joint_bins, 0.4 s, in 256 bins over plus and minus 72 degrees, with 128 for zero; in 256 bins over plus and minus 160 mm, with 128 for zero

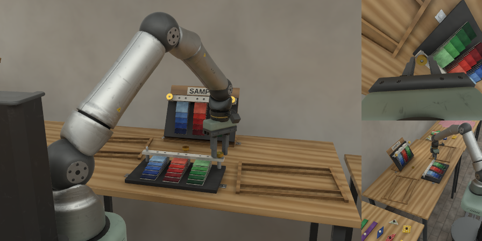R joints 36 39 13 90 -10 52 -67, 550 -254 72, 0 0 -100, -75 67 0, 35. Torso joints 512. Base. Camera -618 -448 533, 92 26 -28, 27 -96 -1

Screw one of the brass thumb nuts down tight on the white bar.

142 131 149 128 111 131 49 82 128 128 128 128
